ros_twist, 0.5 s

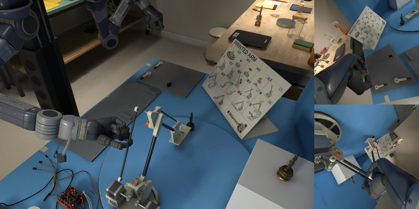R 573 -369 258, 100 -7 -4, 4 88 -47, 0, tips 18 37 106, 19 52 108, 7 45 65, -10 42 58, -21 41 52. L 322 387 252, 1 0 -100, -100 1 -1, 7, tips 17 -31 106, 18 -63 108, 7 -44 74, -10 -41 66, -22 -39 60. Base. Camera 831 -776 816, -30 70 -65, 92 39 -1

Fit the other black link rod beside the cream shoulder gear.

right_twist: {linear: {x: 0.016, y: 0.000, z: 0.000}, angular: {x: -0.04, y: 0.07, z: 0.07}}
right_gripper: {position: 0.000}
right_thumb: {thumb_x: 0.000, thumb_y: 0.000, thumb_z: 0.000}
right_index: {index_x: 0.000, index_y: 0.000, index_z: 0.000}
right_middle: {middle_x: 0.000, middle_y: 0.000, middle_z: 0.000}
right_ring: {ring_x: 0.000, ring_y: 0.000, ring_z: 0.000}
right_little: {little_x: 0.000, little_y: 0.000, little_z: 0.000}
left_twist: {linear: {x: 0.000, y: 0.000, z: 0.000}, angular: {x: 0.00, y: 0.00, z: 0.00}}
left_gripper: {position: 0.007}
left_thumb: {thumb_x: 0.000, thumb_y: 0.000, thumb_z: 0.000}
left_index: {index_x: 0.000, index_y: 0.000, index_z: 0.000}
left_middle: {middle_x: 0.000, middle_y: 0.000, middle_z: 0.000}
left_ring: {ring_x: 0.000, ring_y: 0.000, ring_z: 0.000}
left_little: {little_x: 0.000, little_y: 0.000, little_z: 0.000}
cmd_vel: {linear: {x: 0.000, y: 0.000}, angular: {z: 0.000}}
